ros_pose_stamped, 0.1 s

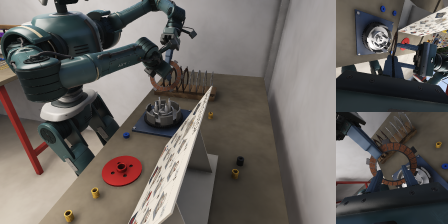R 420 18 216, -2 76 -65, 86 -31 -39, 52. L 425 75 247, 0 -64 -77, 0 -77 64, 3. Base. Camera 689 -748 531, -27 81 -52, 95 30 -3
right_pose: {position: {x: 0.4204, y: 0.0184, z: 0.2163}, orientation: {x: -0.785, y: -0.456, z: -0.202, w: 0.367}}
right_gripper: {position: 0.0517}
left_pose: {position: {x: 0.4247, y: 0.0748, z: 0.2470}, orientation: {x: 0.940, y: 0.001, z: -0.002, w: 0.341}}
left_gripper: {position: 0.0034}
base: {forward: 0.0000, left: 0.0000, turn_left: 0.000}

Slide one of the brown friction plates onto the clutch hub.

right_pose: {position: {x: 0.4214, y: 0.0201, z: 0.2155}, orientation: {x: -0.784, y: -0.457, z: -0.206, w: 0.367}}
left_pose: {position: {x: 0.4245, y: 0.0751, z: 0.2472}, orientation: {x: 0.940, y: -0.001, z: -0.001, w: 0.341}}
left_gripper: {position: 0.0004}
base: {forward: 0.0001, left: 0.0000, turn_left: 0.000}
